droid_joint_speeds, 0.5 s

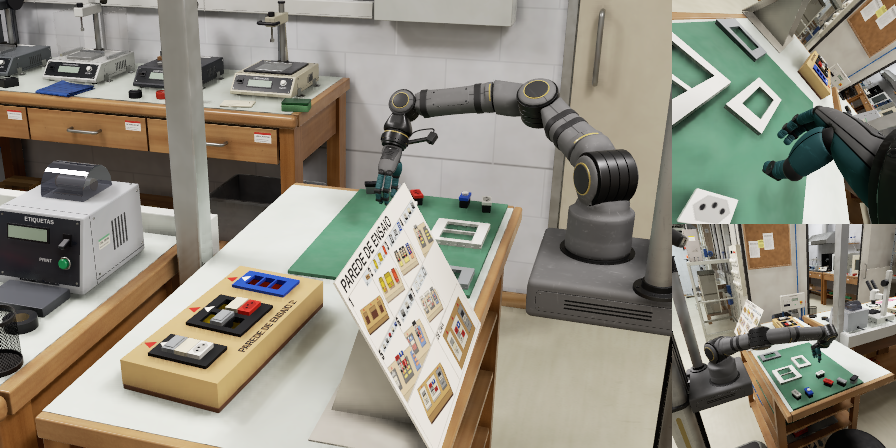R joints 57 67 66 66 -21 76 -90, 534 -104 74, 1 0 -100, 14 99 0, 37, tips 13 15 104, 18 64 105, 4 64 105. Torso joints 587. Base. Camera 14 1759 793, 30 -87 -38, -94 -33 0

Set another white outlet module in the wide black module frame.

[-0.07, 0.12, -0.07, -0.39, -0.08, 0.39, -0.41, 0.55, 0.000, 0.000, 0.000, 0.000, 0.000, 0.000, 0.000, 0.000, 0.000, 0.000, 0.000, 0.000, 0.000]
